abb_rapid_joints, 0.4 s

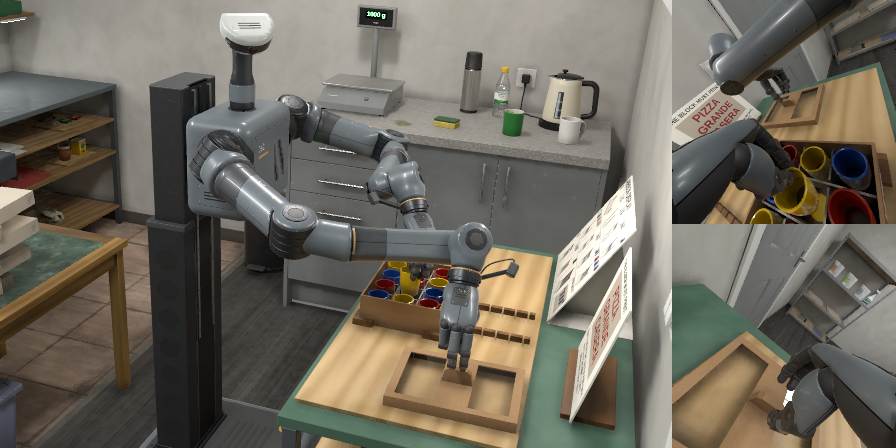R joints 62 47 -56 62 41 -102 111, 691 -402 93, 0 0 -100, 2 -100 0, 38, tips 17 19 123, 26 74 125, 6 74 125, -13 41 66. L joints 68 34 -69 107 51 -58 43, 538 -133 121, 0 -9 -100, -67 74 -7, 0, tips 17 -40 123, 24 -52 125, 6 -51 124, -14 -43 56. Torso joints 635. Base. Camera 825 -1721 878, -27 89 -37, 95 31 5
T_ROB_R: MoveAbsJ [61.5,46.6,-55.8,62.4,40.9,-101.6,110.9], vmax, fine, tool0;
T_ROB_R: g_MoveTo 37.9;
T_ROB_R: Set_thumb [16.6,19.5,123.4];
T_ROB_R: Set_index [26.0,74.1,124.7];
T_ROB_R: Set_middle [5.6,73.7,124.8];
T_ROB_R: Set_ring [-13.1,40.6,66.4];
T_ROB_L: MoveAbsJ [68.2,34.1,-68.7,106.8,51.4,-57.9,43.5], vmax, fine, tool0;
T_ROB_L: g_MoveTo 0.0;
T_ROB_L: Set_thumb [16.6,-39.9,122.9];
T_ROB_L: Set_index [23.9,-52.2,124.6];
T_ROB_L: Set_middle [5.6,-51.5,123.9];
T_ROB_L: Set_ring [-13.6,-43.3,56.2];
Set_torso [634.7];
Set_base [0.0,0.0,0.0];

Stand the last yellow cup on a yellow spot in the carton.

T_ROB_R: MoveAbsJ [61.5,46.6,-55.8,62.5,40.9,-101.5,111.0], vmax, fine, tool0;
T_ROB_R: g_MoveTo 38.5;
T_ROB_R: Set_thumb [16.4,19.6,123.0];
T_ROB_R: Set_index [26.4,74.2,124.7];
T_ROB_R: Set_middle [5.6,73.8,124.8];
T_ROB_R: Set_ring [-13.3,40.6,66.5];
T_ROB_L: MoveAbsJ [64.6,33.8,-71.9,105.5,46.1,-52.4,43.6], vmax, fine, tool0;
T_ROB_L: Set_thumb [20.6,-65.8,110.6];
T_ROB_L: Set_index [23.0,-36.4,117.4];
T_ROB_L: Set_middle [5.6,-40.6,117.9];
T_ROB_L: Set_ring [-13.5,-43.3,56.1];
Set_torso [635.6];
